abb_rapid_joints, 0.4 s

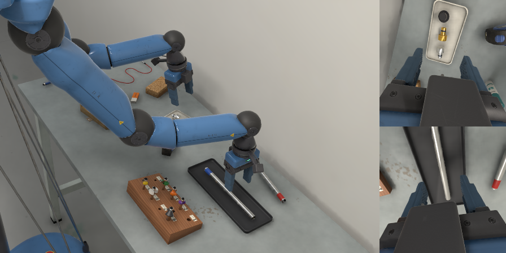R joints 12 29 60 0 -89 -107, 594 -326 889, 0 0 -100, 100 8 0, 61. L joints -14 26 73 0 -89 -55, 618 85 941, 18 -4 -98, -92 -37 -15, 70. Torso joints 789. Base. Camera -126 -1178 1945, 42 67 -61, 87 -49 6
T_ROB_R: MoveAbsJ [12.2,28.9,60.4,0.2,-89.0,-106.9], vmax, fine, tool0;
T_ROB_R: g_MoveTo 60.8;
T_ROB_L: MoveAbsJ [-13.7,26.2,73.4,-0.1,-89.1,-55.0], vmax, fine, tool0;
T_ROB_L: g_MoveTo 69.8;
Set_torso [789.0];
Set_base [0.0,0.0,0.0];

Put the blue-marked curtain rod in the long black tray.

T_ROB_R: MoveAbsJ [12.2,28.5,69.5,0.2,-98.1,-106.9], vmax, fine, tool0;
T_ROB_R: g_MoveTo 70.1;
Set_base [0.1,0.2,0.0];
